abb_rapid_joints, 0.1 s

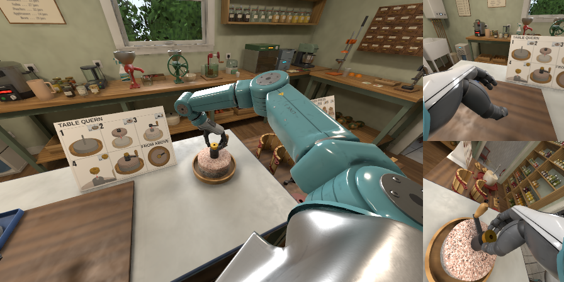R joints 107 42 -118 76 96 -109 167, 473 -399 148, 0 0 -100, -74 -67 0, 31, tips 16 22 125, 25 68 125, 6 69 125. L joints 75 73 -76 123 -126 42 -90, 504 221 199, 16 -62 -77, -97 -25 0, 58, tips 15 -10 125, 24 -83 126, 6 -83 125. Torso joints 345. Base. Head -42 38. Camera 119 -58 554, 58 -53 -62, -67 -74 0
T_ROB_R: MoveAbsJ [107.2,42.4,-118.3,76.0,95.6,-108.7,167.0], vmax, fine, tool0;
T_ROB_R: g_MoveTo 31.0;
T_ROB_R: Set_thumb [16.0,22.2,124.8];
T_ROB_R: Set_index [24.5,67.8,125.4];
T_ROB_R: Set_middle [6.4,68.7,125.1];
T_ROB_L: MoveAbsJ [74.9,72.7,-75.8,122.7,-125.8,42.1,-89.9], vmax, fine, tool0;
T_ROB_L: g_MoveTo 57.8;
T_ROB_L: Set_thumb [15.1,-10.3,124.6];
T_ROB_L: Set_index [24.0,-83.1,125.7];
T_ROB_L: Set_middle [6.2,-83.0,125.5];
Set_torso [345.0];
Set_base [0.0,0.0,0.0];
Set_head [-42.3,38.0];

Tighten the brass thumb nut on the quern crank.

T_ROB_R: MoveAbsJ [110.2,46.1,-120.1,88.6,85.3,-104.5,154.7], vmax, fine, tool0;
T_ROB_R: g_MoveTo 33.6;
T_ROB_R: Set_thumb [15.9,21.3,124.8];
T_ROB_R: Set_index [24.6,70.2,125.4];
T_ROB_R: Set_middle [6.4,71.1,125.1];
T_ROB_L: MoveAbsJ [74.8,72.7,-75.8,122.7,-126.0,42.0,-89.8], vmax, fine, tool0;
T_ROB_L: Set_thumb [15.2,-10.4,124.6];
T_ROB_L: Set_index [23.9,-84.0,125.7];
T_ROB_L: Set_middle [6.4,-82.8,125.6];
Set_base [0.0,-0.1,0.0];
Set_head [-42.2,38.0];
